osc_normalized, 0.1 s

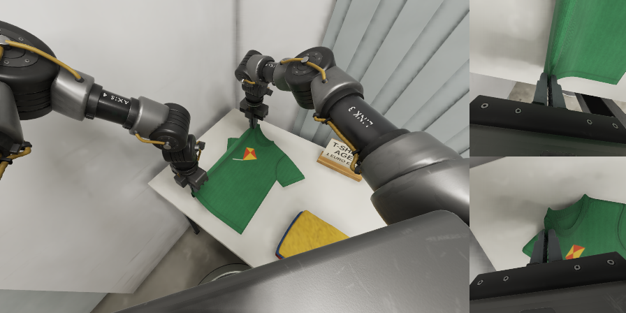R 695 -258 91, 6 -7 -100, -77 -64 0, 4. L 448 38 89, 0 0 -100, -77 -64 0, 4. Base. Head -15 52. Camera 123 -19 648, 59 -16 -79, -26 -97 0

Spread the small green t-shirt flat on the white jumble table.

[-0.001, 0.000, 0.054, 0.000, 0.000, 0.000, 1.00, -0.003, 0.000, 0.054, 0.000, 0.000, 0.000, 1.00, 0.000, 0.000, 0.000, 0.000, 0.000]
